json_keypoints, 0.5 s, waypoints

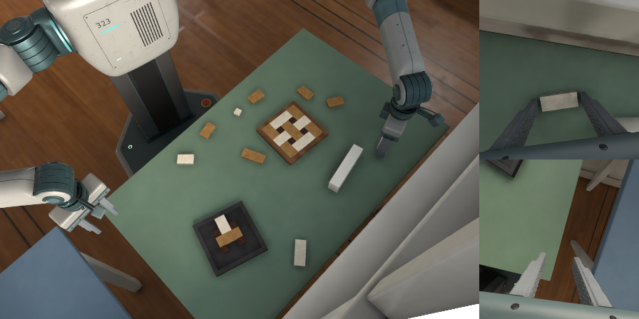R 464 -317 111, 0 0 -100, 32 -95 0, 51. L 672 467 17, 0 0 -100, 49 -87 0, 82. Base. Camera 951 -110 1096, -40 16 -90, 54 84 -8
{"right": {"points": [463.8, -316.8, 230.6, 453.0, -283.1, 110.5, 475.6, -350.9, 110.6]}, "left": {"points": [671.3, 466.7, 137.4, 696.6, 422.6, 17.4, 646.7, 511.0, 17.4]}, "base": [0.0, 0.0, 0.000]}

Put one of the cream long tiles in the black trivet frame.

{"right": {"points": [463.8, -316.7, 230.6, 453.0, -282.9, 110.6, 475.6, -350.7, 110.7]}, "left": {"points": [671.3, 466.0, 154.7, 692.0, 430.3, 34.8, 651.5, 502.1, 34.7]}}
